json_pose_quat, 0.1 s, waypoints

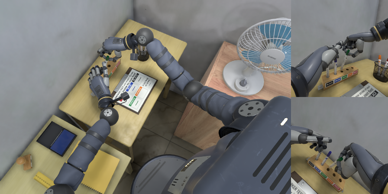R 677 -166 156, 24 32 -92, 77 51 37, 3, tips 19 34 107, 18 57 109, 6 45 63, -10 43 55, -23 42 50. L 619 -117 140, 47 -70 -55, -83 -13 -54, 0, tips 64 -96 80, 23 -70 99, 5 -72 105, -13 -67 100, -30 -60 85. Base. Camera 192 112 869, 28 -34 -90, -72 -70 4
{"right": {"position": [0.677, -0.166, 0.156], "rotation": [0.032, 0.453, 0.868, 0.199], "gripper": 0.003, "thumb": [0.019, 0.034, 0.107], "index": [0.018, 0.057, 0.109], "middle": [0.006, 0.045, 0.063], "ring": [-0.010, 0.043, 0.055], "little": [-0.023, 0.042, 0.050]}, "left": {"position": [0.619, -0.117, 0.140], "rotation": [0.064, 0.585, -0.656, 0.472], "gripper": 0.000, "thumb": [0.064, -0.096, 0.080], "index": [0.023, -0.070, 0.099], "middle": [0.005, -0.072, 0.105], "ring": [-0.013, -0.067, 0.100], "little": [-0.030, -0.060, 0.085]}, "base": [0.000, 0.000, 0.000]}

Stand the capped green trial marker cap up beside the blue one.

{"right": {"position": [0.679, -0.168, 0.146], "rotation": [0.019, 0.452, 0.870, 0.196], "gripper": 0.000, "thumb": [0.018, 0.049, 0.099], "index": [0.022, 0.040, 0.097], "ring": [-0.010, 0.043, 0.054], "little": [-0.022, 0.042, 0.051]}, "left": {"position": [0.618, -0.118, 0.140], "rotation": [0.062, 0.586, -0.657, 0.470], "little": [-0.031, -0.060, 0.086]}, "base": [0.000, 0.000, 0.001]}
